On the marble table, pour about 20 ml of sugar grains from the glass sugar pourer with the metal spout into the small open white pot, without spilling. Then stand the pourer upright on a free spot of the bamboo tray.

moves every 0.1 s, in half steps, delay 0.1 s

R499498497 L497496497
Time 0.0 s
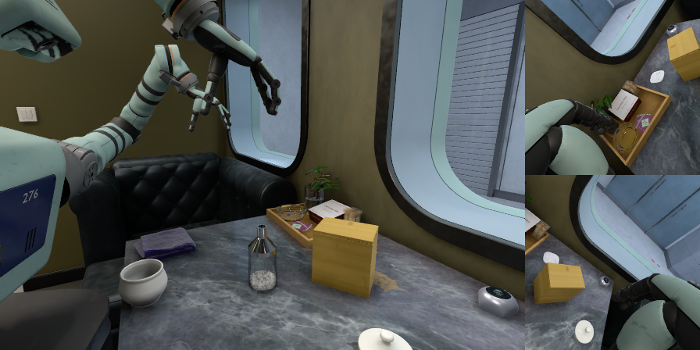C512 R492494353500600500599500515080t513490603i518589604m503590605e465455274 L464504439500600500401500485080t513510603i518411604m503410605e390506464

hold
L503500492497502501500
R497496497 L507508486496504501500
L510514478493506502500
L515518469488510504500e516504501
L519524462485512506500e518504502
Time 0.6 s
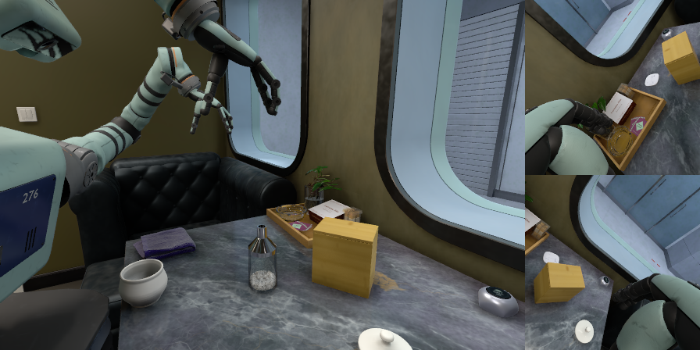C512 R492494353500600500599500515080t513490603i518589604m503590605e465454274 L466506436499600497401498488080t513510603i518411604m503410605e391505464

L524528455482512504500e516502501
L526532450480514504500e516504501
L525534445477516505500e521504501
L527536441473514503500e519502500
L528536438472514503500e521502501
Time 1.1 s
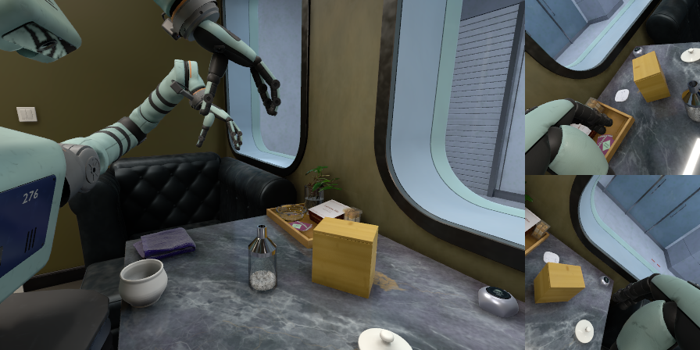C512 R492494353500600500599500515080t513490603i518589604m503590605e465455274 L473516423491598480400492502080t513510603i518411604m503410605e396506464

L526536437471512505500e525500500
L525536439469510504500e523500500
L527536441470508502500e521502501
L525534445468504500500e522496497
L526530450468500500500e520496498
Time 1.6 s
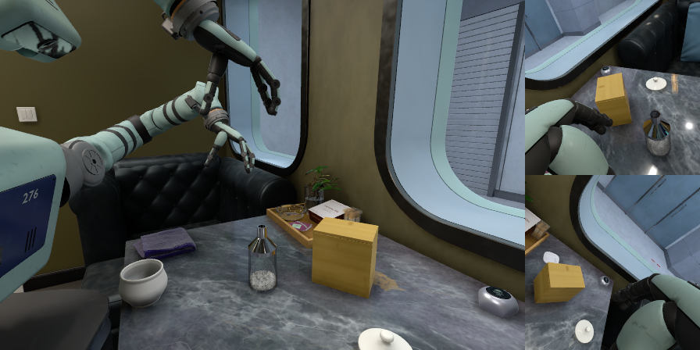C512 R492494353500600500599500515080t513490603i518589604m503590605e465455274 L481526406484588455402490515080t513510603i518411604m503410605e402505464

L524528455471496498500e520498498
L523528464473494497500e518496498
L522526474473490497500e513498498
L522524480475488498500e513496498
L521522488480486497500e511494498
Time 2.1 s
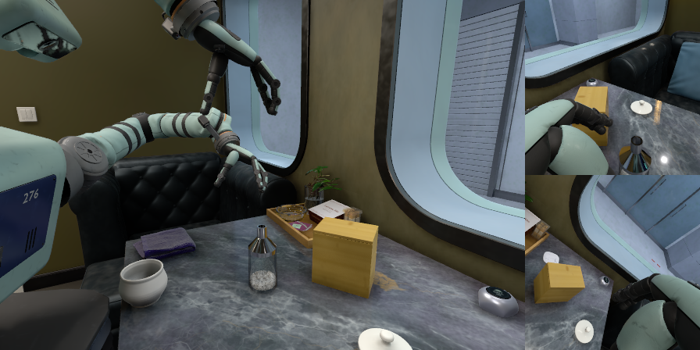C512 R492494353500600500599500515080t513490603i518589604m503590605e465454274 L488535394487572432401494513080t513510603i518411604m503410605e406503463

L519520494482484496500e507492498
L518520498484482497500e507496498
L514518503486482497500e507498498
L510518508491484497500e505494498
L509514510492486497500e504498499
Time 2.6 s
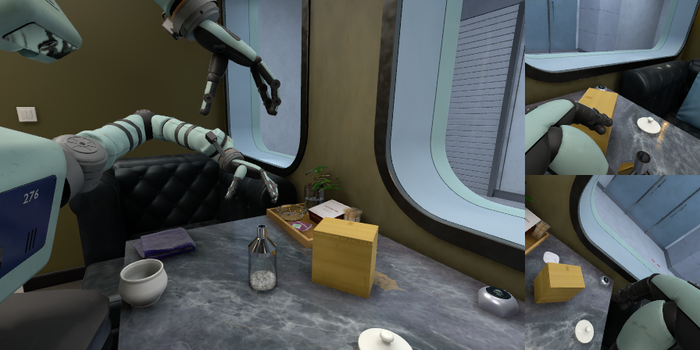C512 R492494353500600500599500515080t513490603i518589604m503590605e465455274 L494541393500560420400498499080t513510603i518411604m503410605e407501463

L508512507494488498500e504498499
L504510506496488499500
L502504505496492499500
L501502504498496499500
hold
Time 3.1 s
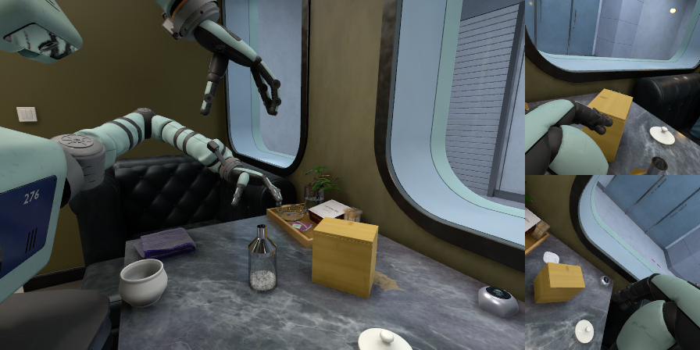C512 R492494353500600500599500515080t513490603i518589604m503590605e465455274 L497544395510555417401500488080t513510603i518411604m503410605e407500463

L499498497500498500500
hold
hold
L499496497
hold
hold
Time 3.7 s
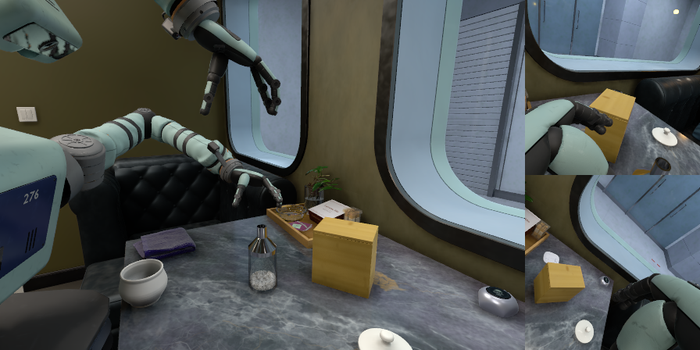C512 R492494353500600500599500515080t513490603i518589604m503590605e465455274 L497545396511554417401500487080t513510603i518411604m503410605e407500463

L498494495
L496492494
hold
hold
hold
L501510492
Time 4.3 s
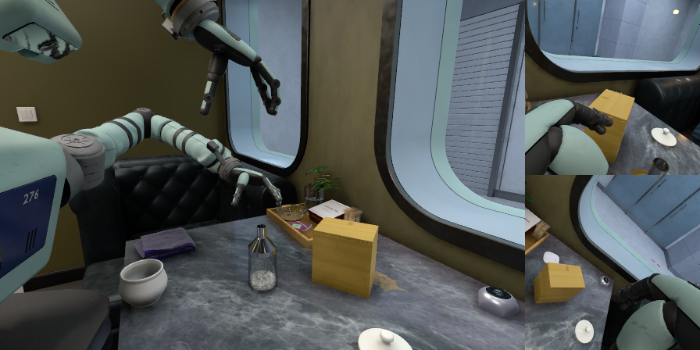C512 R492494353500600500599500515080t513490603i518589604m503590605e465455274 L497544395511554417401500487080t513510603i518411604m503410605e407500463

L501528484
L502544475
L503554467
L503554461
L502554458
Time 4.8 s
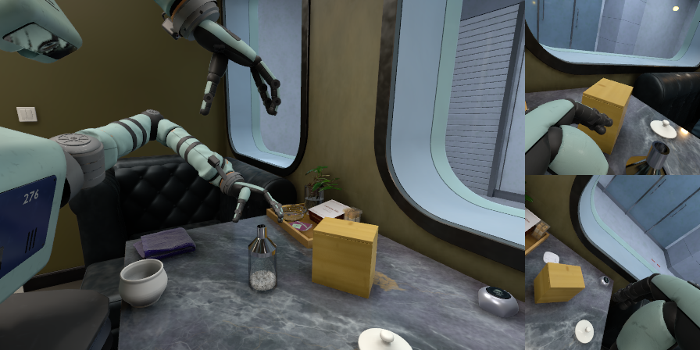C512 R492494353500600500599500515080t513490603i518589604m503590605e465455274 L498552392511554416401499487080t513510603i518411604m503410605e414501462

L502552456
L502548456
L504538459
L502526465
L500514475
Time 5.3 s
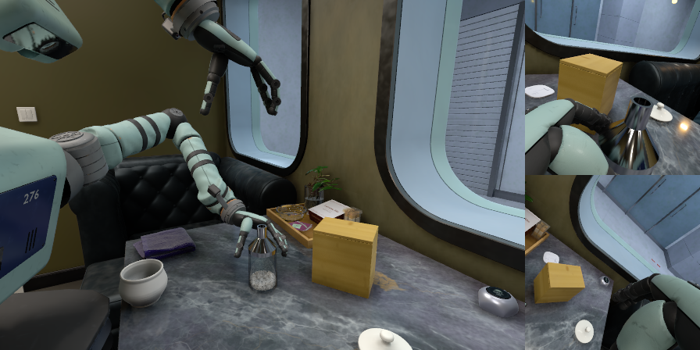C512 R492494353500600500599500515080t513490603i518589604m503590605e465455274 L499568379511554417401500487080t513510603i518411604m503410605e433501456

L500506483
hold
L499498497
hold
hold
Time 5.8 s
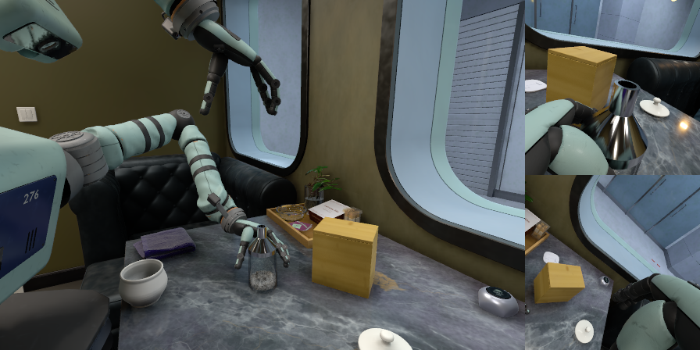C512 R492494353500600500599500515080t513490603i518589604m503590605e465455274 L500571376511554417401500487080t513510603i518411604m503410605e437501454

Lt500498501i500502501m500503500
Lt500495501i500505501m500505500
Lm500505500
Lt500494500i500506500m500505500
Lt500494500i500505500m500505500
Lt500494500i500505500m500505500
Lt500494500i500505500m500505500
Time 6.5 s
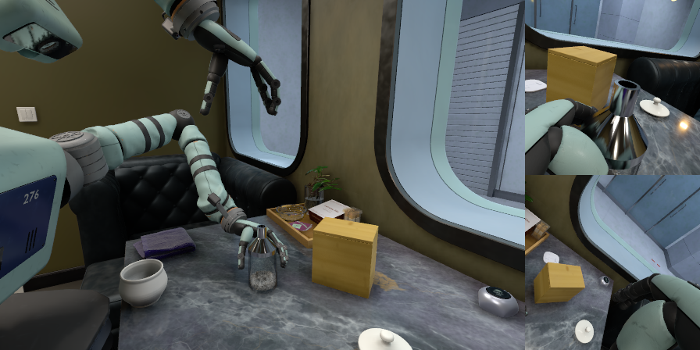C512 R492494353500600500599500515080t513490603i518589604m503590605e465455274 L500571376511554417401500487072t513503604i518419605m504417605e437501454

Lt500494500i500505500m500505500
Lt500494500i500505500m500505500
Lt500494500i500505500m500505500
Lt500494500i500505500m500505500
Lt500495500i500505500m500505500
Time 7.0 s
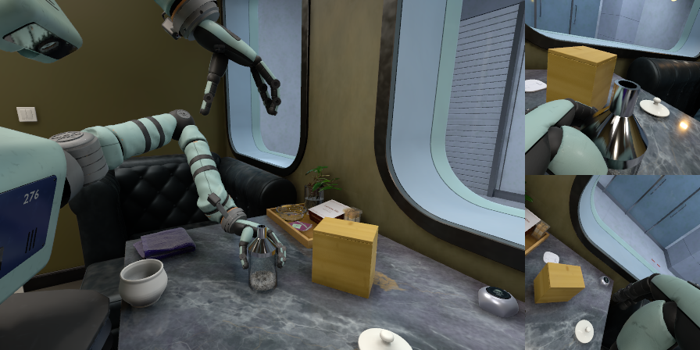C512 R492494353500600500599500515080t513490603i518589604m503590605e465455274 L500571376511554417401500487056t513494604i518426605m504425605e437501454

Lt500495500i500505500m500505500
Lt500501500i500505500m499500500
Li500505500m500499500
Lt500493500i500503500m500502500
Lt501479498i500510499m500507499
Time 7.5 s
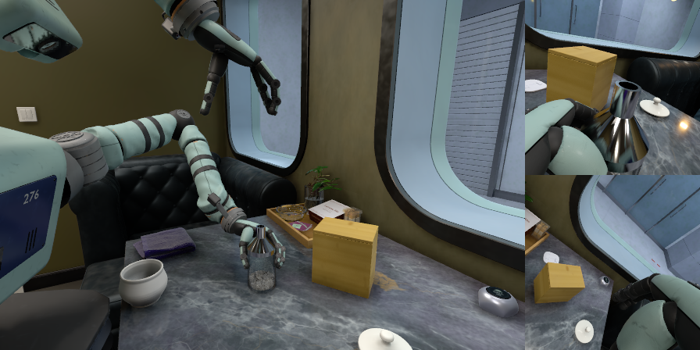C512 R492494353500600500599500515080t513490603i518589604m503590605e465455274 L500571376511554417401500487051t513493604i518433605m503427605e437502454

Lt502468493i500516497m500511498
Lt502468492i499519496m500511498
Lt502468492i499521496m500513498
Lm500514498
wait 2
R496498499 L497486497501502496500
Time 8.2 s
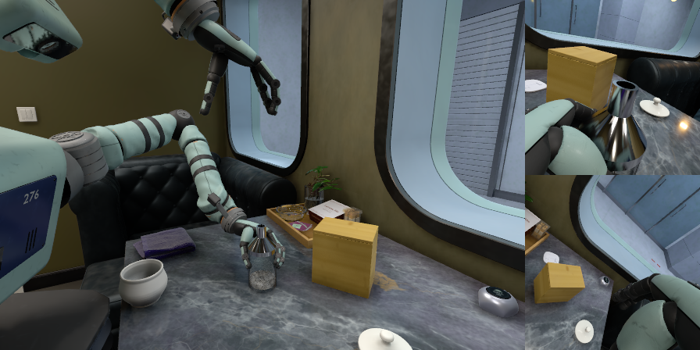C512 R492494353500600500599500515080t513490603i518589604m503590605e465455274 L500571376511554417401500487045t513489604i517434605m503429605e437502454

R496498501500498500500 L495476496502504494500
R491500501 L492466493502510488500
R489502501497496501500 L486460491502516482500
R487504502497494501500 L479462488502518477500
R484504505497494501500 L475468485503520473500
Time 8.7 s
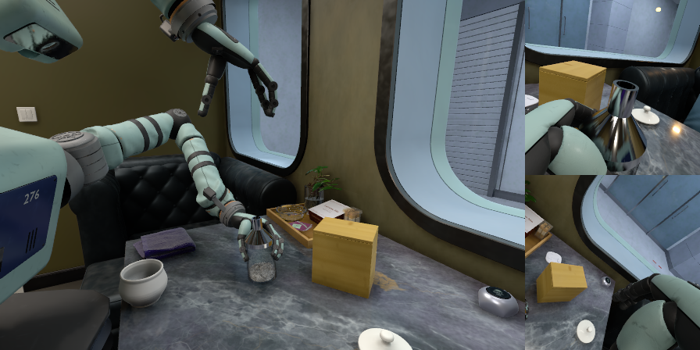C512 R491494354500600499599501517080t513490603i518589604m503590605e465455275 L499566375510554417401507492045t513489604i517434605m503429605e433501456

R481506506497492503500 L476476483503522473500
R481508506497492503500 L474480483501524473500
R478508507495492502500 L474484483502522471500
R476508509495490502500 L474486483503522473500
R473510510495488502500 L472486482503522473500
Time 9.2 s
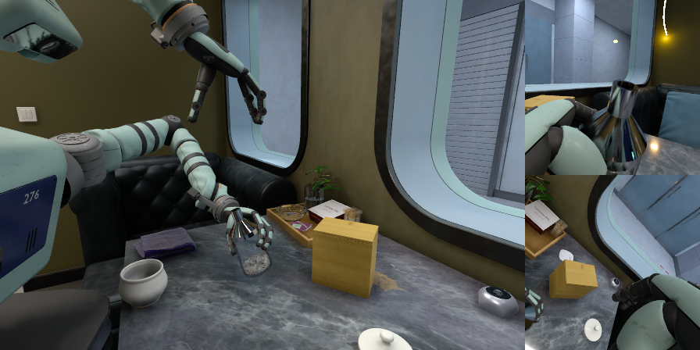C512 R486497356497600495597504524080t513490603i518589604m503590605e465455277 L492559371507554416407534515045t513489604i517434605m503429605e428506459

R473512512494488504500 L472490482503522472500
R471512511494488504500 L472492484503522473500
R471512511494488504500 L474492485501524473500
R470512513494486504500 L474492483501524473500
R468514514494486504500 L472494482503522473500e518500491
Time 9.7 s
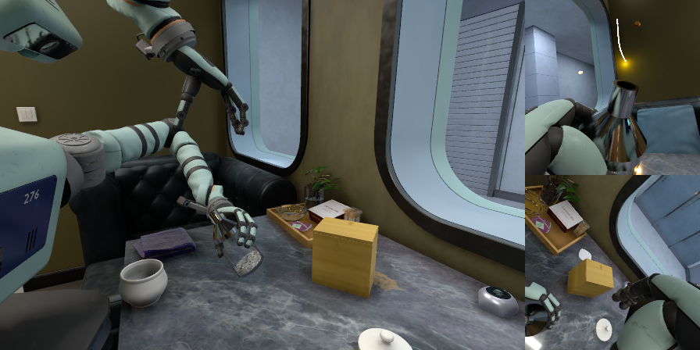C512 R479501360495599489593509535080t513490603i518589604m503590605e465455281 L484557367503555416425556534045t513489604i517434605m503429605e428508459

R468514514494486504500 L472494482503522473500
R468514512494486504500 L474494483503522472500
R466514512494486504500 L474496485503522472500
R466514514494486504500 L474496485503522473500
R468514514492486504500 L474496485503522473500
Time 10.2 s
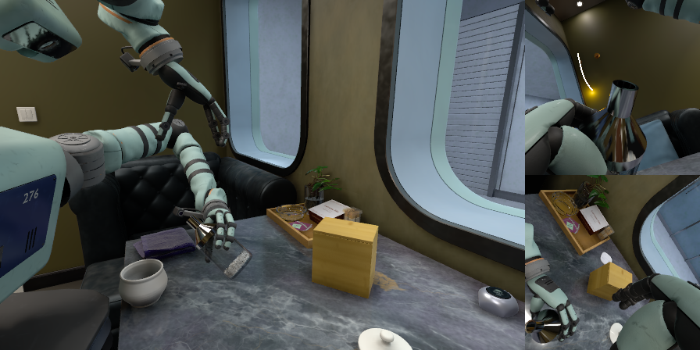C512 R470506364493598482587515547080t513490603i518589604m503590605e465456286 L477557363500557418451572549045t513489605i517434605m503429605e431508458

R468514514492486506500 L474496483503522473500
R468514514494486504500 L474498483503522473500
R468514514494486504500 L474498485503522473500
R468514512494486504500 L475498485503522473500
R468512512494488504500 L476498483503522472500
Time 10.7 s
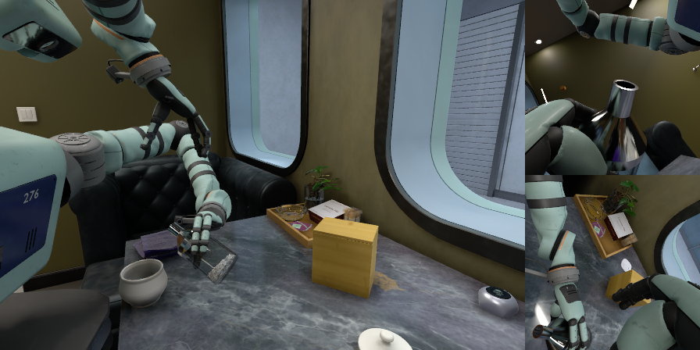C512 R462510368492596474579522557080t513490603i518589604m503590605e464457294 L470557359498559419482579558045t513489605i517434605m503429605e435509456

R471512511494488504500 L474500483503522472500
R473512512495488502500 L474500485503522473500
R473510510497488503500 L475502485503522473500
R476508509496490505500 L475502485503522473500
R476510509494490504500 L475502485503522473500e522494484
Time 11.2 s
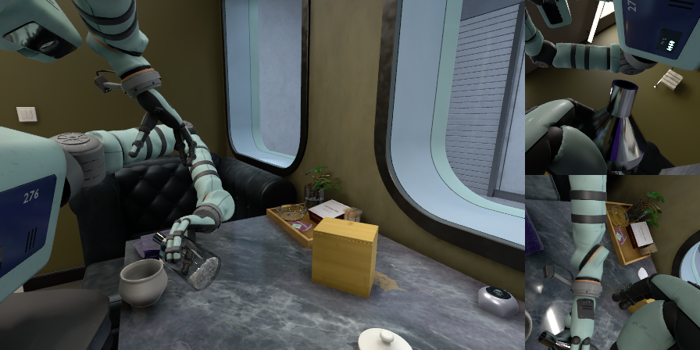C512 R454514372492594468571528565080t513490603i518589604m503590605e463459300 L463559355497562421516578560045t513489605i517434605m503429605e439510454

R478508507495492502500 L475502485503522473500
R481506506497492501500 L475502485503522472500
R484506505499494502500 L477504486503522472500
R486504504497496501500 L479504486503520473500
R489502502497496501500 L479504486502520477500t500468491
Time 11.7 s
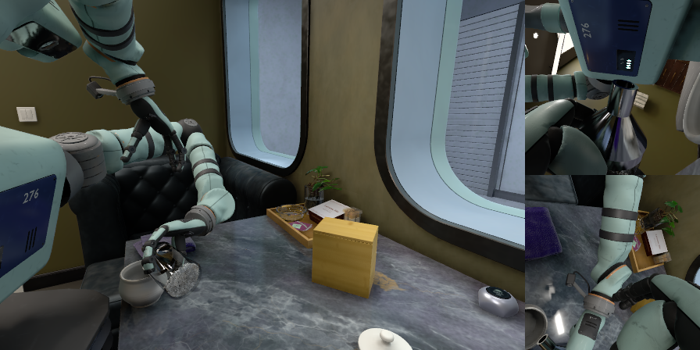C512 R449517375492593463565533569080t513490603i518589604m503590605e462460304 L457561352497564424548568555045t514489605i517434605m503429605e444508451

R491500501499496502500 L484502490502516482500
R494500500 L489500494502508488500
L495498496502504494500
hold
hold
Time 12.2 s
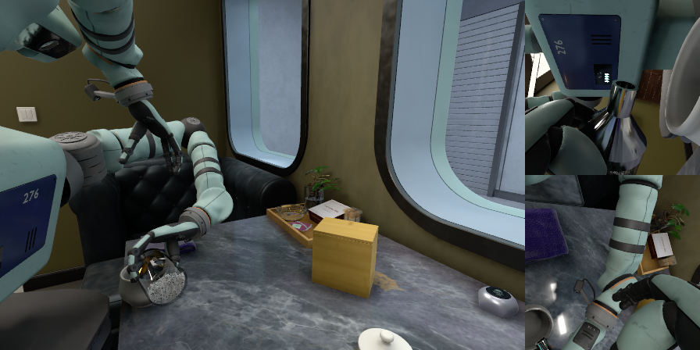C512 R447518375492592462563534570080t513490603i518589604m503590605e462461306 L454562350498566425564559549045t513489604i517434605m503429605e447507449

hold
hold
R498494495
hold
hold
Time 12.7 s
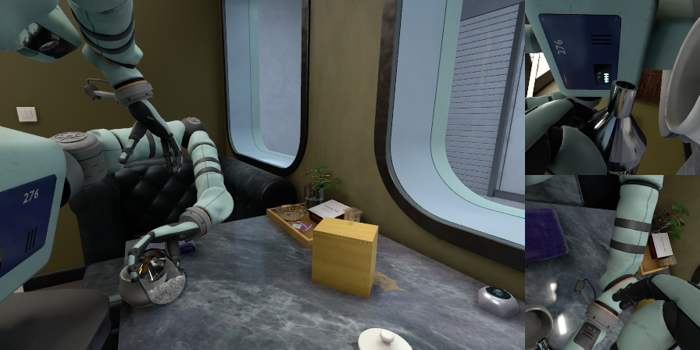C512 R447518375492592462563534570080t513490603i518589604m503590605e462461306 L454562350498566425564559550045t513489604i517434605m503429605e447507448

R497496497
hold
hold
hold
hold
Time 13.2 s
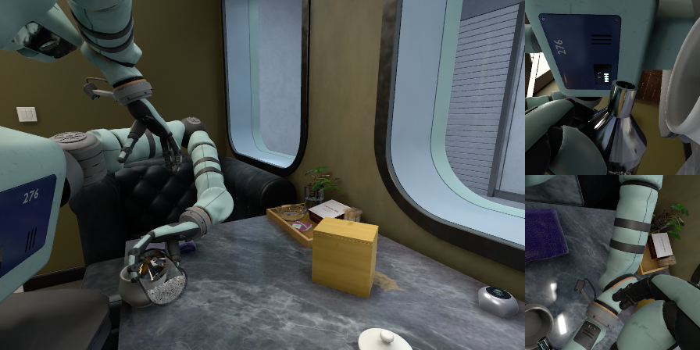C512 R447518375492592462563534570080t513490603i518589604m503590605e462460305 L454562350498566425564559550045t513489604i517434605m503429605e447507448

hold
hold
L498496499498500499500
L498494499493500495500
L496492499489500490500
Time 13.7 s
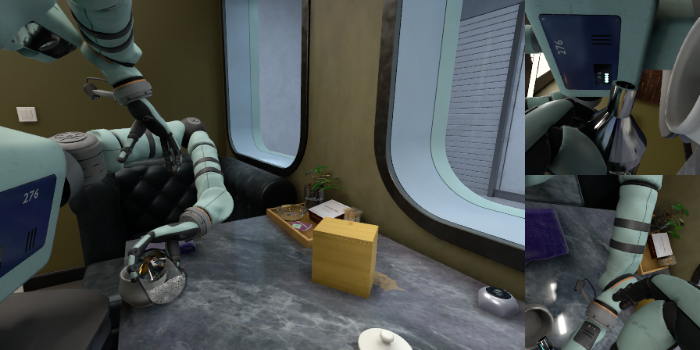C512 R447518375492592462563534570080t513490603i518589604m503590605e462460305 L454562350498566425564559549045t513489604i517434605m503429605e447508449

L496488501481500483500
L495486502476502479500
L495486502474502478500
L493486502472500478500
L492486504472500478500t503467490i500522495m501514497
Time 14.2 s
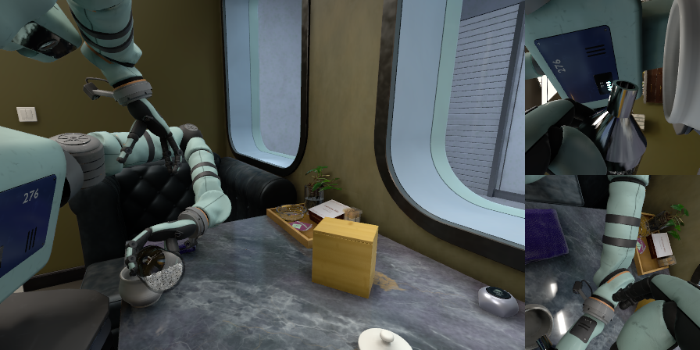C512 R447518375492592462563534570080t513490603i518589604m503590605e462460305 L454559350506550413574556538044t513489604i517434605m503429605e443513452

L492486506474502476500e486520510
L491484507474502476500e487518508
L491484507472500478500e487520508
L489486507472500478500
L489486507474500478500
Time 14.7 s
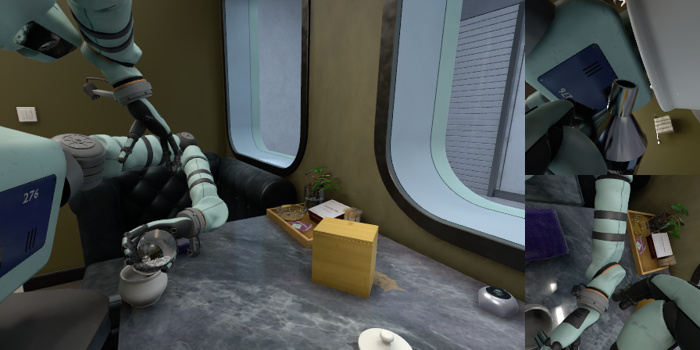C512 R447518375492592462563534570080t513490603i518589604m503590605e462460305 L452555352514523404585546523044t514489604i518434605m504429605e438519455

L489484509474500478500
L488484511474500478500
L488486511474500478500
L490486509476500479500
L492488506482500485500
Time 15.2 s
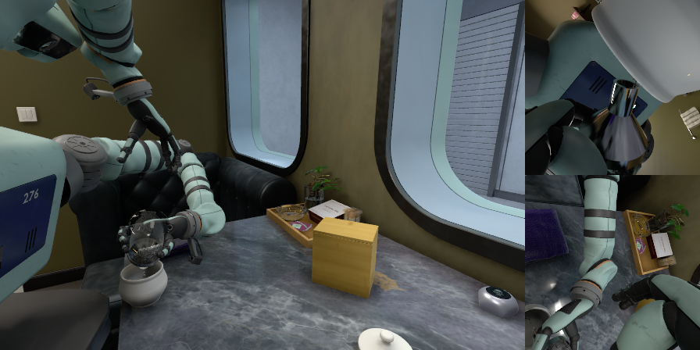C512 R447518375492592462563534570080t513490603i518589604m503590605e462460305 L449551355516494401594532513044t514489604i518434605m504429605e434525457

L493492502488500492500
hold
L496496499
hold
hold
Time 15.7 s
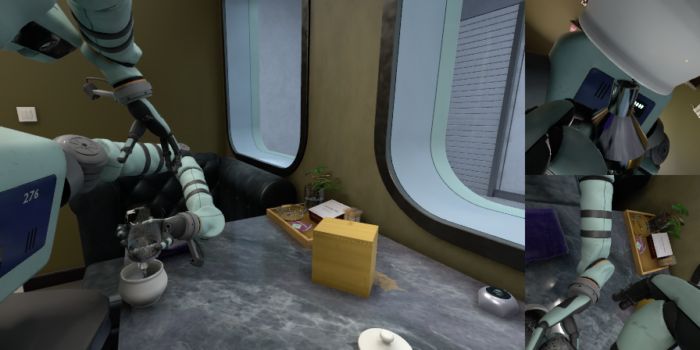C512 R447518375492592462563534570080t513490603i518589604m503590605e462460305 L448549357515482403596526510044t514489604i518434605m504429605e433527458

hold
hold
hold
L499496497
hold
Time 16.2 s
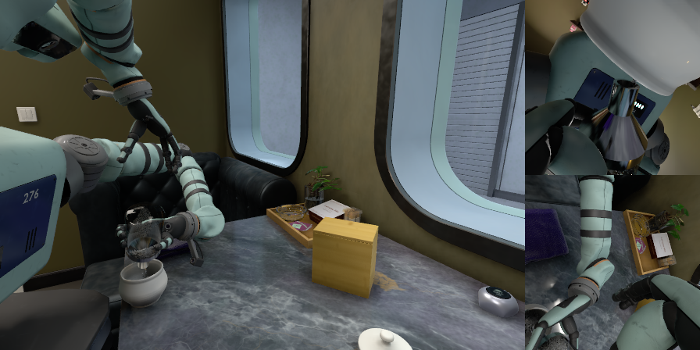C512 R447518375492592462563534570080t513490603i518589604m503590605e462460305 L448549357515483403596526510044t514489604i518434605m504429605e433527458

hold
hold
hold
hold
hold
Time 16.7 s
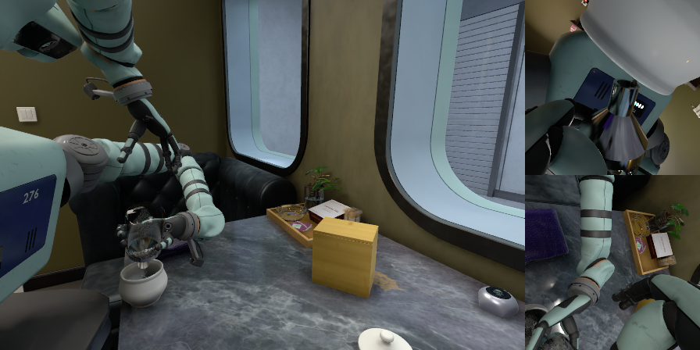C512 R447518375492592462563534570080t513490603i518589604m503590605e462460305 L448549357515483403596526510044t514489604i518434605m504429605e433527458

hold
hold
hold
L502500494507500505500
L503502491514500509500
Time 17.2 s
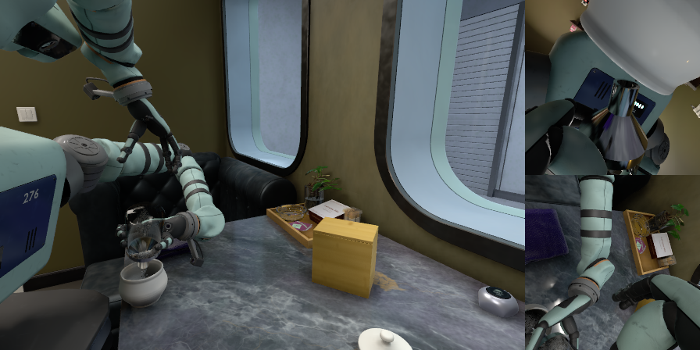C512 R447518375492592462563534570080t513490603i518589604m503590605e462460305 L448549357515483403596526510044t514489604i518434605m504429605e433527458

L506504487520500515500
L509508486524500521500e515480494
L509508486528500522500
L507508486528500522500
L507508486528500522500
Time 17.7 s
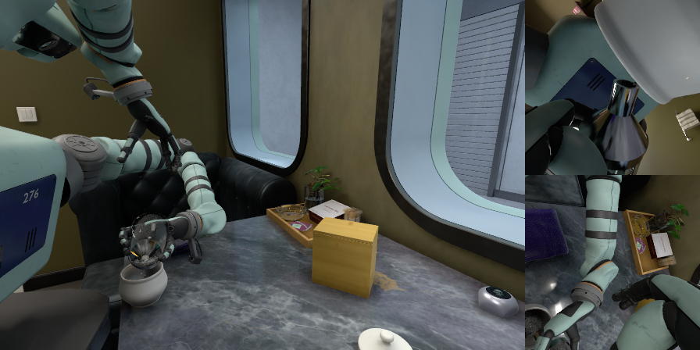C512 R447518375492592462563534570080t513490603i518589604m503590605e462460305 L451553354516505401591538516044t514489604i518434605m504429605e436522456

L506508487528500522500
L506508489528500522500
L506508489528500522500
L505508491529500521500
L505508493526500522500
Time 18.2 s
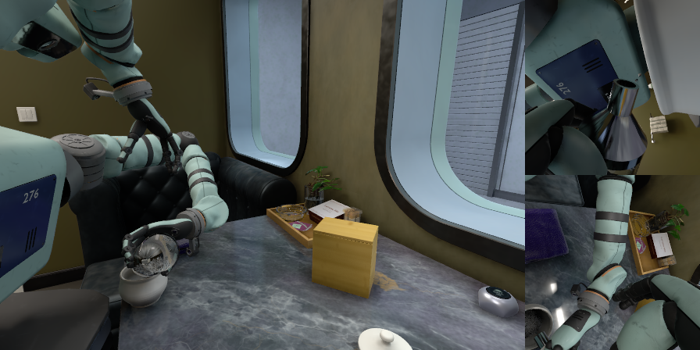C512 R447518375492592462563534570080t513490603i518589604m503590605e462460305 L453557351511534407581552528044t514489604i518434605m504429605e440517454

L505506498519494526500
L505504504509488529500
L511498512502484530500e492498504
L518494517498482529500e487500508
L521492520497480528500e479508512
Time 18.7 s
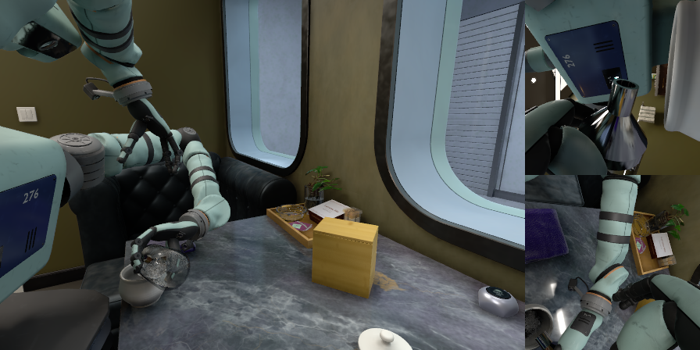C512 R447518375492592462563534570080t513490603i518589604m503590605e462460306 L455560352506549413562566542044t514489604i518434605m504429605e441514454

L524490523495480528500e479506512
L527488526493480527500e479502512
L530488529493478527500e480504508
L530488529491478526500
L530486529491478526500
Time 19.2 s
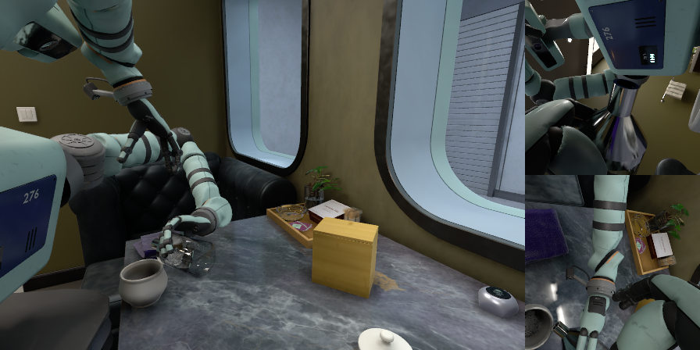C512 R447518375492592462563534570080t513490603i518589604m503590605e462460305 L463558360510546412533582547044t514489604i518435605m504429605e434515457

L532486530491478526500
L534486531489478526500
L533486533490478524500
L535486533492478525500
L535486533491478526500
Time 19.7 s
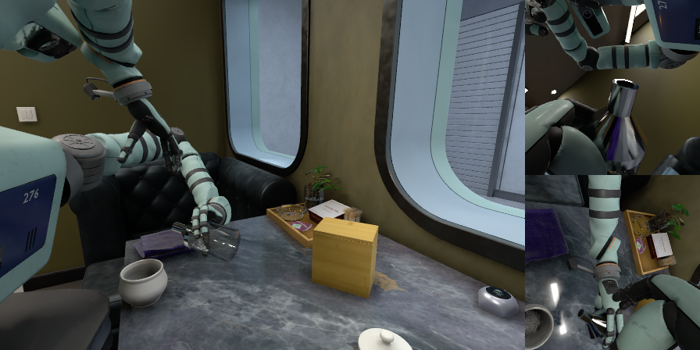C512 R447518375492592462563534570080t513490603i518589604m503590605e462460305 L473555369518541411501591542044t514489604i518435605m504429605e428514460

L535486533489478526500
L535486533489478526500
L537486534492476525500
L537486534492476525500
L537486534490478524500
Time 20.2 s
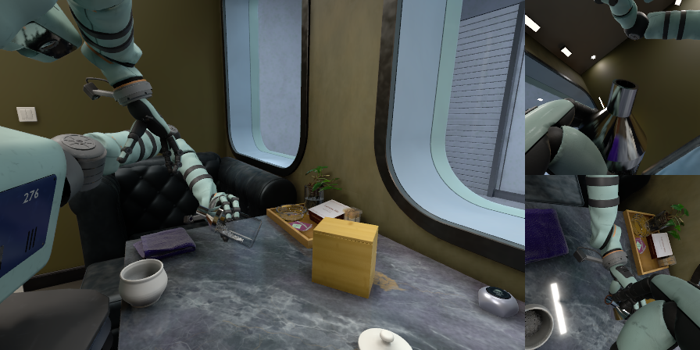C512 R447518375492592462563534570080t513490603i518589604m503590605e462460305 L484552379527538412469590530044t514489604i518435605m504429605e423512462

L537486534490478524500e496486501
L537488534489476526500
L537488534489476526500
L537488534492478525500
L537488534492478525500
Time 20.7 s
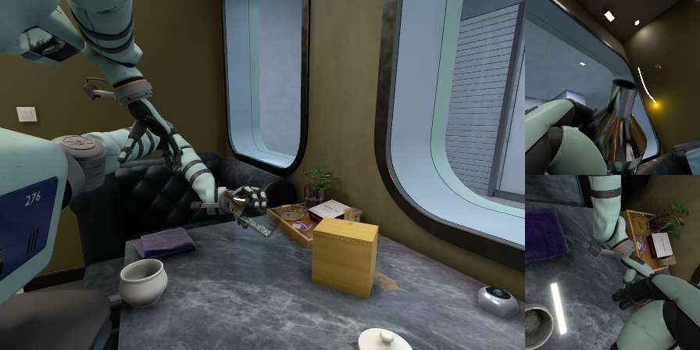C512 R447518375492592462563534570080t513490603i518589604m503590605e462461305 L495549390536537414443581511044t514489604i518435605m504429605e420509462

L497496497500500500500
hold
hold
L499494497
hold
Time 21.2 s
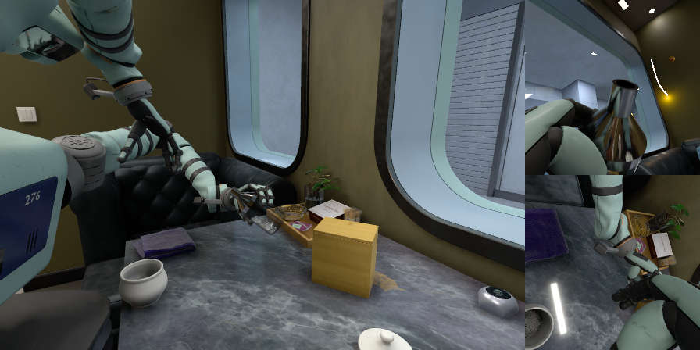C512 R447518375492592462563534570080t513490603i518589604m503590605e462461305 L497549392538537415438578507044t513489604i518435605m504429605e419508462

hold
R512490489503506497500 L507496505499496504500
R527482482506512496500 L516496514496490511500
R535476478508516496500 L526496524494486517500
R538474475510520495500 L534496531492482523500
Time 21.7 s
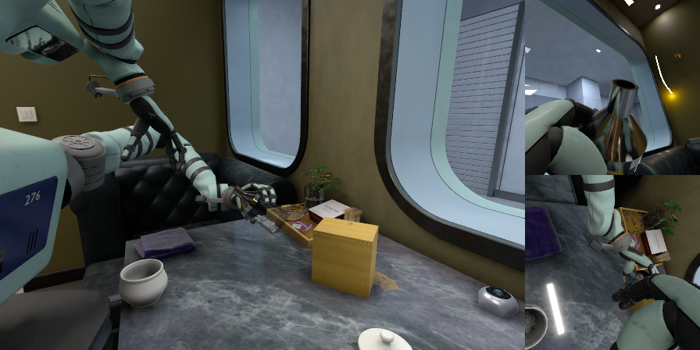C512 R450516374492593464566532568080t513490603i518589604m503590605e463460302 L499549394539537416435576503044t513489604i518435605m504429605e419508462

R543474475511520493500 L537496534492478525500
R543472475509520493500 L537496534492478525500
R540472476509520493500 L536496536491480526500
R538476477508518494500 L536496536491478526500
R535478478508516494500 L538496536492478525500
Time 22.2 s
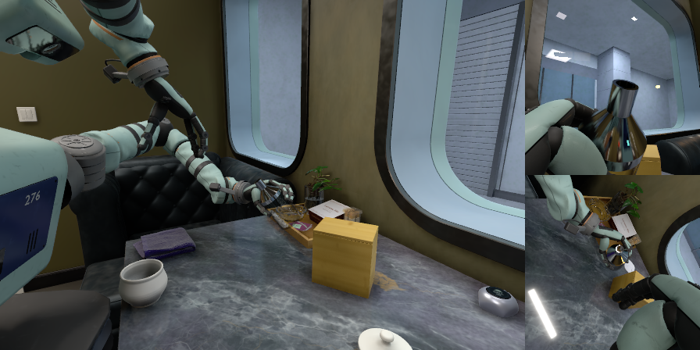C512 R462510368492596475580522556080t513490603i518589604m503590605e464457292 L510549404545540420420558484044t513489604i518435605m504429605e418506462

R531480479508516494500 L541498535492478525500
R525482483506514496500 L541500535492478525500
R520484486503510497500 L540500537492478525500e518488491
R512488489503506497500 L539502539492478525500
R506494494 L540506537492480525500
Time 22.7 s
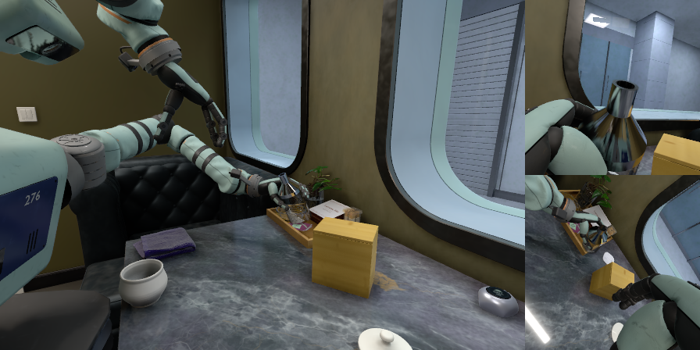C512 R471505363492598482588515546080t513490603i518589604m503590605e465456286 L522551415550545426414535462044t513489604i518435605m504429605e421504461

R501496496501502498500 L542510538491480526500
L544514538492478525500
L540518537492480523500
L535520533493484519500
L526518524497488514500
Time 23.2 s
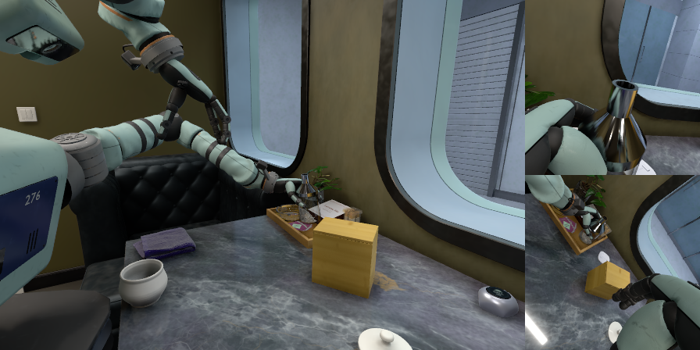C512 R472505363493598483589514544080t513490603i518589604m503590605e465456285 L534555426552550431418510444044t513489604i518435605m504429605e429502458

L514512513499492508500
L504504506
hold
hold
hold
